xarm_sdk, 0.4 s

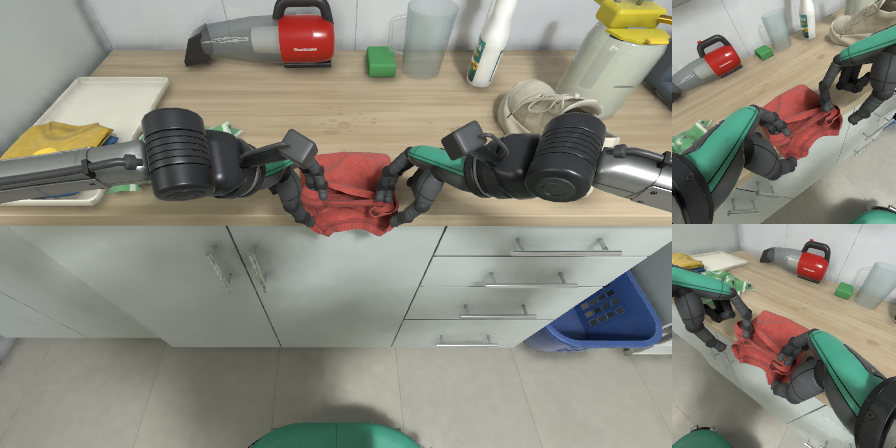R 437 -80 931, -10 46 -88, 97 24 2, 31, tips 15 24 124, 24 69 125, 7 70 126, -10 40 66, -21 39 59. L 438 35 930, -4 -34 -94, -98 20 -3, 34, tips 15 -23 124, 24 -72 125, 6 -72 125, -10 -40 66, -22 -39 60. Base. Head 0 46. Camera 132 0 1291, 60 0 -80, 0 -100 0
right.set_servo_cartesian([436.8, -80.5, 931.0, 178.6, -28.3, 104.7])
right.set_gripper_position(273)
right.move_thumb(14.7, 23.8, 124.4)
right.move_index(23.6, 69.4, 125.4)
right.move_middle(6.6, 69.8, 125.5)
right.move_ring(-9.8, 40.1, 65.9)
right.move_little(-21.5, 39.1, 59.3)
left.set_servo_cartesian([438.3, 34.7, 929.9, -178.0, -20.1, -102.4])
left.set_gripper_position(302)
left.move_thumb(14.7, -22.9, 124.4)
left.move_index(23.6, -71.8, 125.4)
left.move_middle(6.3, -72.2, 125.4)
left.move_ring(-10.1, -40.1, 66.0)
left.move_little(-21.6, -39.3, 59.5)
base.move(0.0, 0.0, 0.0)
head.move(0.1, 45.9)

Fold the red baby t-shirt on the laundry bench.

right.set_servo_cartesian([435.2, -83.7, 944.1, 174.9, -30.6, 108.8])
right.set_gripper_position(391)
right.move_thumb(14.6, 14.6, 124.3)
right.move_index(23.6, 78.3, 125.3)
right.move_middle(6.6, 78.6, 125.5)
right.move_ring(-9.9, 40.0, 65.9)
right.move_little(-21.0, 38.9, 59.1)
left.set_servo_cartesian([435.9, 35.3, 942.4, -173.3, -9.6, -101.5])
left.set_gripper_position(403)
left.move_thumb(14.7, -14.5, 124.4)
left.move_index(23.6, -79.0, 125.4)
left.move_middle(6.5, -78.8, 125.5)
left.move_ring(-10.0, -40.8, 66.0)
left.move_little(-21.4, -39.4, 59.5)
base.move(0.1, 0.0, 0.0)
